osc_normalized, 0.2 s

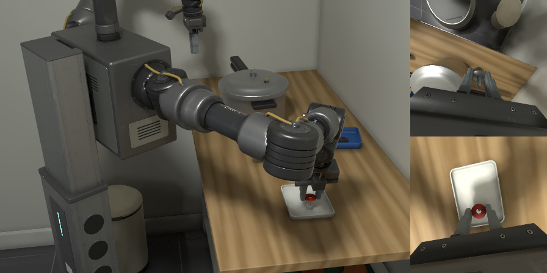R 360 -462 869, 18 29 -94, 86 -52 0, 32. L 490 232 1084, 0 -1 -100, 40 92 0, 25. Base. Camera -587 -1302 1702, 52 72 -46, 80 -60 -4

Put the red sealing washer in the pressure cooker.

[0.000, -0.002, 0.014, 0.000, 0.000, 0.000, 0.48, 0.000, 0.000, 0.000, 0.000, 0.000, 0.000, 1.00, 0.000, 0.000, 0.000]
